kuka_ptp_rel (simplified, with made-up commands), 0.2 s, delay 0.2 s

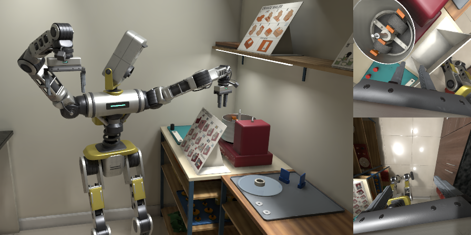R joints -22 147 46 70 -42 112 -156, 400 -279 518, 0 0 -100, 0 -100 0, 110. L joints 122 33 71 88 64 91 -113, 94 645 307, 1 0 -100, 23 -97 0, 36. Torso joints 416. Base. Camera 1602 -447 749, -85 44 -27, 46 89 2

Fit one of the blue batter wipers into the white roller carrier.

R: PTP_REL {A1 -0.08, A2 0.04, A3 0.00, A4 -0.09, A5 -0.01, A6 0.00, A7 -0.04}
L: PTP_REL {A1 -0.04, A2 -0.03, A3 0.04, A4 -0.01, A5 0.00, A6 0.00, A7 0.05}
SET_base({forward 43.4, left 0.0, turn_left -0.62})
